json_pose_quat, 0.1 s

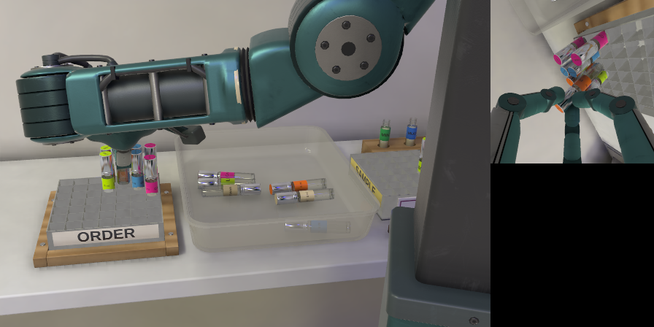R 198 469 123, 67 38 -64, -71 58 -40, 11, tips 0 -19 152, 8 4 149, -11 6 152. Base. Camera -459 135 427, 88 21 -43, 24 -97 1
{"arm": {"position": [0.198, 0.469, 0.123], "rotation": [0.423, -0.457, 0.782, -0.005], "gripper": 0.011, "thumb": [0.000, -0.019, 0.152], "index": [0.008, 0.004, 0.149], "middle": [-0.011, 0.006, 0.152]}, "base": [0.000, 0.000, 0.000]}

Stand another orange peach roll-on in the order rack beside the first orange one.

{"arm": {"position": [0.202, 0.471, 0.123], "rotation": [0.407, -0.479, 0.777, 0.011], "gripper": 0.000, "thumb": [0.000, -0.013, 0.149], "middle": [-0.006, -0.001, 0.148]}}
